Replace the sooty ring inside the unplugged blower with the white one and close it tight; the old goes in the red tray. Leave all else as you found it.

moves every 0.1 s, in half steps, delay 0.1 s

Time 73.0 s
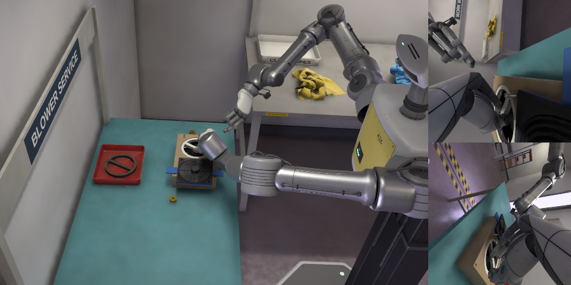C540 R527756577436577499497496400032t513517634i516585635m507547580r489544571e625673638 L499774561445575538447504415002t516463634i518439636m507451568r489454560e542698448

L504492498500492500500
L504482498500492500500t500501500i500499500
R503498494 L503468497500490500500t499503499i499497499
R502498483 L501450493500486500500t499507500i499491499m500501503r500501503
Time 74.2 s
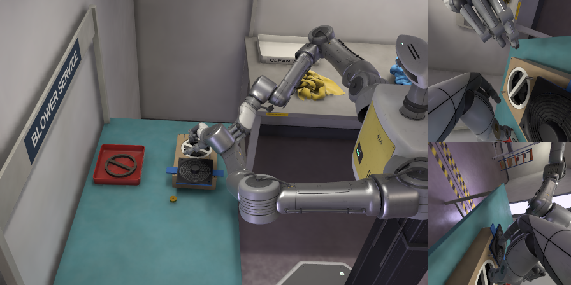C540 R528758551436577499497496400032t513517634i516585635m507547580r489544571e618703637 L489759541437576514484505401033t513484634i516416635m506453580r489457571e539700425

R508504405 L459508436499480499500t500499500
R504506415499498501500 L464514457500486500500
R497510428 L474518478500492500500
R492514448 L484512490
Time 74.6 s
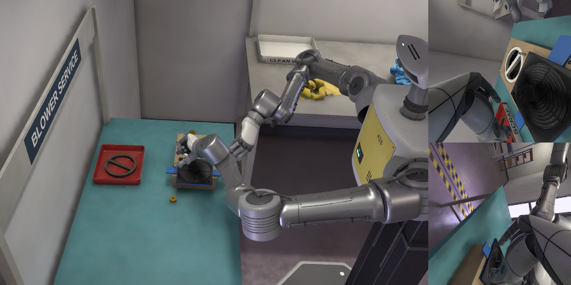C540 R528759532436577498497495400032t513517634i516585635m507547580r489544571e608723628 L481762529436577506497505400032t513483634i516416635m506453580r489456571e540704420

R487516471
R488512489
hold
R501500499
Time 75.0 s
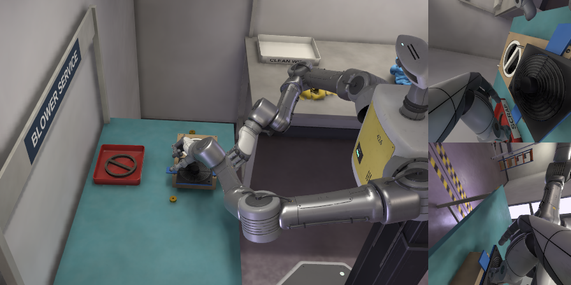C540 R525763527436576498497495400032t513517634i516585635m507547580r489544571e605727625 L479763528436577505497504400032t513483634i516416635m506453580r489456571e540704421

hold
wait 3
R503498500 L503498500
hold
R503498500
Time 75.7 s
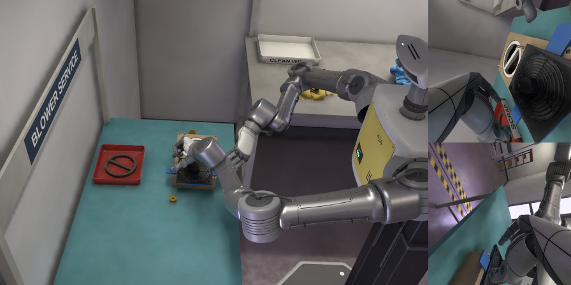C540 R525763527436576498497495400032t513517634i516585635m507547580r489544571e605727625 L479763528436577505497504400032t513483634i516416635m506453580r489456571e540704421

hold
hold
R497510497t500501500i500498500 L497510497t500499500i500502500
R491522497t501504500i500495500 L491522497t501496500i500505500
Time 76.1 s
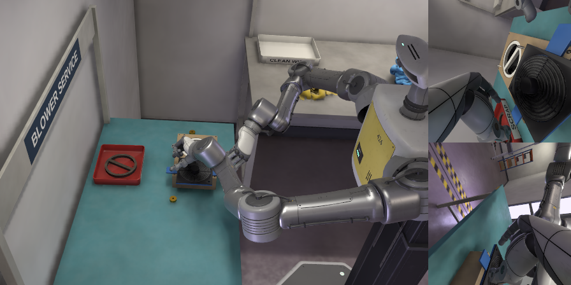C540 R525763527436576498497495400032t513517634i516585635m507547580r489544571e605727625 L479763528436577505497504400032t513483634i516416635m506453580r489456571e540705421

R491528497 L490528499
R491528497t501504500i500495500 L490528499t501496500i500505500
R494522497t501503500i500496500 L494524497t501497500i500505500
R496516499t501503500i500496500 L497518497t501497500
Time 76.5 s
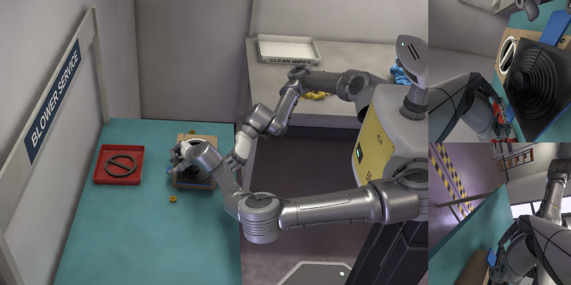C540 R523770527436577498498495400025t514521634i516579635m507547580r489544571e605731623 L476769528436577505497504400025t514478634i517421635m506453580r489456571e541709423

R497514497t501503500i500496500 L499512499t501496500i500505500
R500510497t501503500i500496500 L499508499t501496500i500504500
R501504499t501504500i500496500 L500504497t501496500i500505500
R501502499i500496500 L501502496t501496500i500505500
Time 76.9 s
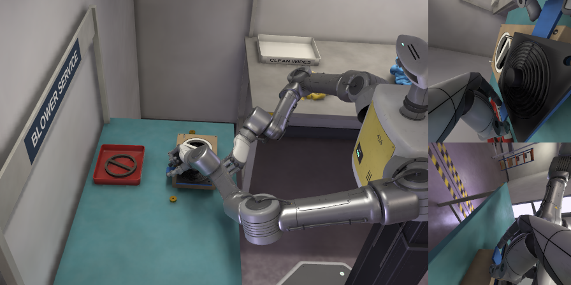C540 R522772527436576498497495400020t514525634i517575635m507547580r489544571e605732623 L475773529436577505497504400018t515474634i517426635m506453580r489456571e542711424

Rt501504500i500496500 Lt501496500i500505500
Ri500495500 Li499500500
Rt501504500i500501500 Lt500496499i500505498
Ri500495499 Lt501488497i502514496m500500497r500500497
Rt501511497i502487496m500500497r500500498 Lt501481494i503521493
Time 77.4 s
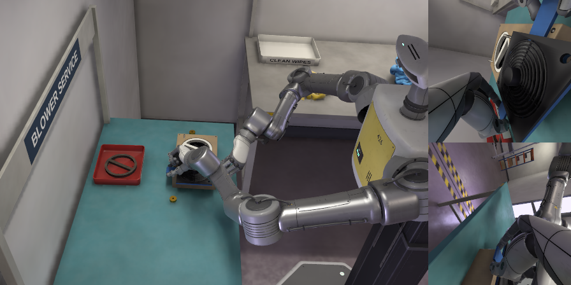C540 R522773527436576498497495400015t515529634i517573636m507547580r489544571e605732623 L475773528436577505497504400013t515471634i517429635m506453580r489456571e542711424

Rt502518494i503479493r500500497 Lt501480494i503521493m500500496r500500497
R503496497t502520494i503479493m500500496r500500497 Lt502480494i503521493m500500497r500500497
R503488497t502520494m500500497r500500497 L503488500t501480494m500500497r500500497
R501478499t501520494m500500497r500500497 L503478500t501480494m500500497r500500497
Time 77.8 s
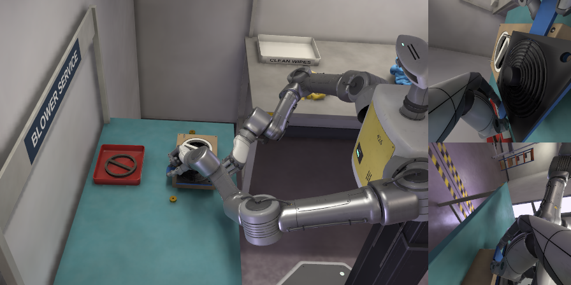C540 R522772527436576498497495400013t515530634i517570635m507547576r489544568e605732623 L475772528436577505497504400012t515470634i517430635m506453575r489456566e542711424

R501470501t502520494m500500497r500500497 L503468500t502480494m500500497r500499497
R502466504t502520494m500500497r500501497 L503466503t502480494m500500497r500499497
R503472514t502520494m500500497r500501497 L505472515t502480494m500500497r500499497
R503484528t502520494m500500497r500501497 L503482531t501480494m500500497r500499497
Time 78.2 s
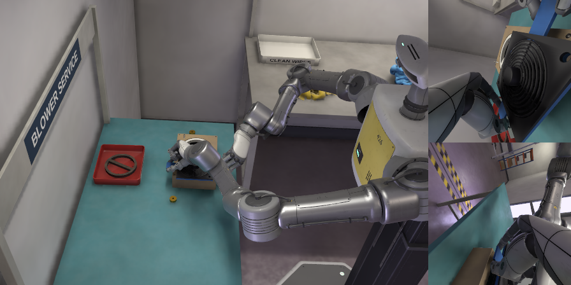C540 R522766529436576498497495400013t515530634i517570635m507547572r489545564e604727625 L475766530436577505497505400013t515470634i517430635m507453571r489455563e541706425

R502492547t502520494m500500497r500501497 L505492547t501480494m500499497
R505496558t502520494m500501497 L504496556t501480494r500499499
R504498565t502520494r500501498 L506496564t501480494
R503498566t502520494m500501498r500501499 L506496566t501480494
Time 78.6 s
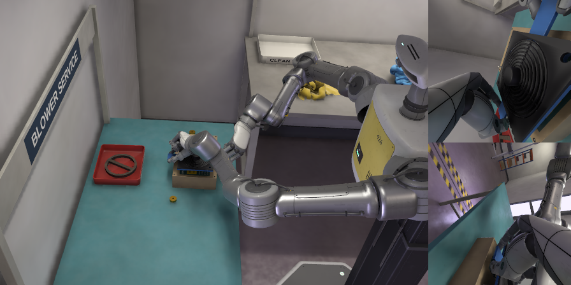C540 R522765541436576498497495400013t515530634i517570635m507548569r489546561e611716632 L476765543436577505497504400013t515470634i517430635m507452568r489454561e541706437

R503498566t502520494 L506498566t501480494
R504498565t502520494 L506498564t501480494e516496579
R504498556t502520494 L505498555t501480494e517494572
R504500545501502499500t502520494 L505496547t501480494
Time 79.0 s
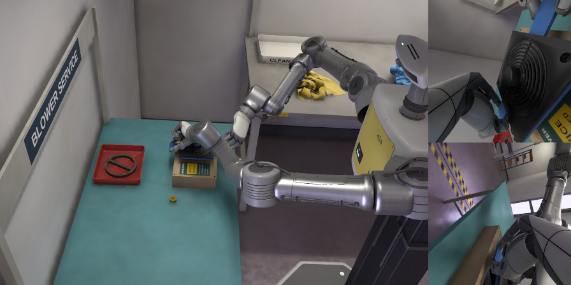C540 R523765556435576498498495400013t515530634i517570635m507548567r489546560e617701637 L476766557436577505498504400013t515470634i517430635m507452568r489454561e544705453

R503502531t502520494 L503500531t501480494
R503504517t502520494 L503504517t501480494
R502502504501500501500t502520494 L503502506t501480494
Rt502520494 L504498498t501480494
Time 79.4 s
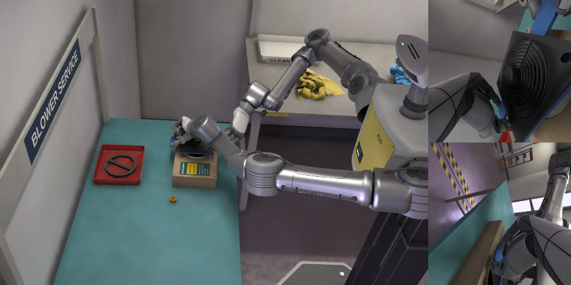C540 R523766561436577499497496400013t515530634i517570635m507548567r489546560e618697637 L476767562436577505497504400013t515470634i517430635m507452568r489454561e546705459

Rt502520494 Lt501480494
Rt502520494 Lt501480494
Rt502520494 Lt501480494
Rt502520494 Lt501480494
Rt502520494 Lt501480494
R504498496t502520494 L506498497t501480494
Rt501520494 Lt501480494
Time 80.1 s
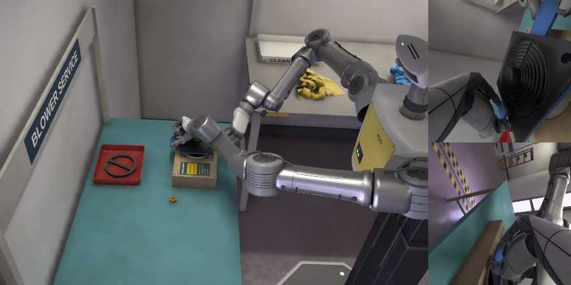C540 R523766561436576499497496400013t515530634i517570635m507548567r489546560e619698637 L476767562436577505497504400013t515470634i517430635m507452568r489454561e546706459

Rt501520494 Lt501480494
Rt501520494 Lt501479494
Rt501520494 Lt501479494
R501500499t501520494 L503498497t501479494
R500502497t501520494 L501500496t501479494
R500504497t501520494 L503504497t501479494
